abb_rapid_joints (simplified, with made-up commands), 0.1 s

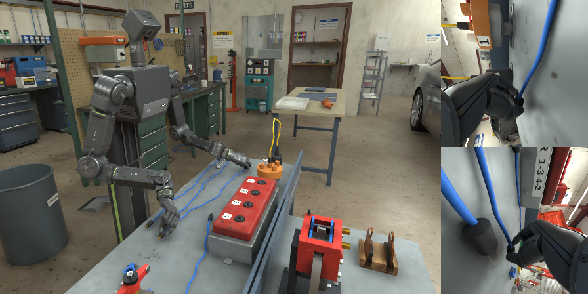R joints -16 20 -13 105 -46 -69 25, 379 -373 23, -7 -76 -65, 99 -15 6, 3, tips 12 29 104, 15 52 105, 6 37 56, -8 33 50, -18 33 45. L joints -4 12 -20 95 -49 -57 20, 478 272 20, 18 71 -68, -98 13 -13, 10, tips 13 -27 104, 20 -50 105, 5 -51 105, -8 -34 51, -18 -33 46. Torso joints 825. Base. Camera 894 -1053 647, -37 86 -35, 92 39 -2
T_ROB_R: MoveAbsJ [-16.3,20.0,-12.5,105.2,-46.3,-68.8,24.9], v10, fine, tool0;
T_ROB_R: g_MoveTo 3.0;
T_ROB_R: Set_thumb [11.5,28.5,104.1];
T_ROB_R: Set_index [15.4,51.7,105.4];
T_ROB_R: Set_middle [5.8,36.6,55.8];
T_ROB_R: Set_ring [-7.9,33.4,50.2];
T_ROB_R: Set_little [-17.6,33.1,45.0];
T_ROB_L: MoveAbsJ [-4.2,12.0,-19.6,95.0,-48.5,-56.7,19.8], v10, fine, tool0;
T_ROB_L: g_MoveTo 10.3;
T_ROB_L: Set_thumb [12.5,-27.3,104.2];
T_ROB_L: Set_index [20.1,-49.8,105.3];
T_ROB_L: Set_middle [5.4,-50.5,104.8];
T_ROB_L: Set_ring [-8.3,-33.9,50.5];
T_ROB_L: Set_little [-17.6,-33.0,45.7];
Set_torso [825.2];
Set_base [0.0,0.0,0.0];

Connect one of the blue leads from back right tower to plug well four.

T_ROB_R: MoveAbsJ [-18.8,18.9,-10.1,114.2,-43.4,-67.4,21.0], v400, fine, tool0;
T_ROB_R: g_MoveTo 0.0;
T_ROB_R: Set_thumb [15.5,47.5,97.1];
T_ROB_R: Set_index [16.4,33.2,97.4];
T_ROB_R: Set_middle [5.8,36.6,55.0];
T_ROB_R: Set_ring [-8.0,33.5,49.4];
T_ROB_R: Set_little [-17.3,33.1,43.8];
T_ROB_L: MoveAbsJ [-5.4,12.8,-19.1,101.0,-45.7,-58.0,17.5], v300, fine, tool0;
T_ROB_L: g_MoveTo 0.0;
T_ROB_L: Set_thumb [14.6,-39.3,100.2];
T_ROB_L: Set_index [19.2,-42.9,103.3];
T_ROB_L: Set_middle [4.7,-45.6,102.8];
T_ROB_L: Set_ring [-8.3,-33.9,48.5];
T_ROB_L: Set_little [-17.5,-33.0,44.1];
Set_torso [826.0];
